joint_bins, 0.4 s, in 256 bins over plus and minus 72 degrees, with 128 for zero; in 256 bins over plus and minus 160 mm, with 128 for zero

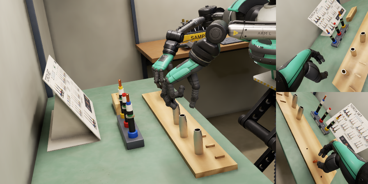R joints 94 84 -95 129 73 -49 20, 433 -235 63, -1 -1 -100, 86 51 -1, 18, tips 14 30 124, 24 63 126, 6 64 126, -10 40 66, -22 39 60. L joints 125 74 -110 105 98 -58 1, 523 288 180, 0 1 -100, -87 50 1, 34, tips 15 -22 124, 24 -71 125, 6 -71 125, -10 -40 66, -21 -39 59. Torso joints 249. Base. Camera 775 1106 519, -15 -93 -32, -97 20 -12

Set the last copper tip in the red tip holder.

126 130 127 128 128 131 126 48 128 128 128 128 128 128 128 128 128 128 128 128 128 128 128 128 128 128 128 128 128 128 91 128 128 128 128 128 128 128 128 128 128 128 128 128 128 128 128 128 128 128
